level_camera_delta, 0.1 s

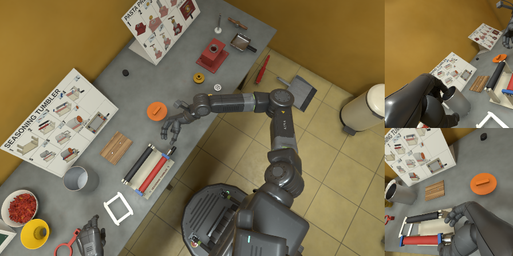R -112 1073 274, -36 43 -83, -60 57 56, 42, tips 15 15 125, 23 72 126, 6 73 126, -10 40 66, -22 40 59. L -339 985 -67, -16 89 43, 31 46 -83, 25, tips 15 -19 124, 15 -75 125, 6 -44 74, -10 -40 66, -21 -39 60. Base. Camera 1225, -1 96 29, 100 1 0

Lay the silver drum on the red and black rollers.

R481497491528488510494t500505499i500495499m500496499r500500500l500500499 L500500500500500500501t500500500i500500500m499500500r500500500l500500500 B500500500
